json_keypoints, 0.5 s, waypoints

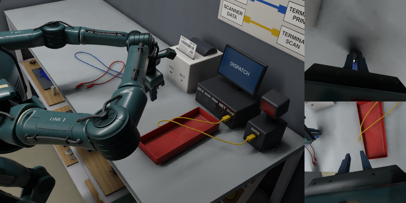R 456 -267 179, 28 14 -95, 0 -99 -15, 30. L 618 -9 14, 14 3 -99, -95 -26 -15, 13. Base. Camera -53 -878 754, 52 60 -61, 77 -63 3
{"right": {"points": [422.5, -284.0, 293.0, 456.6, -242.2, 182.9, 456.4, -291.5, 175.4]}, "left": {"points": [600.6, -12.4, 133.2, 602.1, -13.0, 12.1, 633.4, -4.4, 16.9]}, "base": [0.0, 0.0, 0.000]}

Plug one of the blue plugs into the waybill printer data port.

{"right": {"points": [422.4, -283.8, 293.1, 456.5, -242.0, 183.0, 456.3, -291.3, 175.5]}, "left": {"points": [598.5, -2.1, 132.2, 600.0, -2.9, 11.1, 631.3, 5.8, 15.9]}, "base": [0.2, -0.1, 0.000]}
